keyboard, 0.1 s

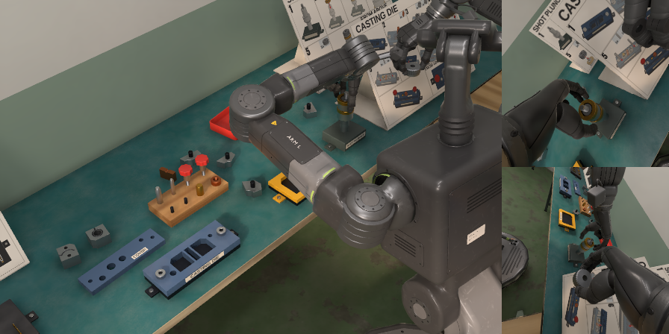R 369 915 1437, 0 100 0, -97 0 -24, 33, tips 15 21 124, 23 69 126, 6 70 125, -10 43 56, -22 42 51. L 197 979 1396, 0 100 0, 26 0 -97, 57, tips 15 -11 125, 24 -83 126, 6 -83 125, -10 -40 66, -22 -39 59. Base. Camera 1108, -3 65 76, 100 5 0

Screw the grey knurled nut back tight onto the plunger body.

R> a15 f1 s4 q2 x15 L> a3 r14 s7 x2 thumb 0 3 0 middle 0 -1 0
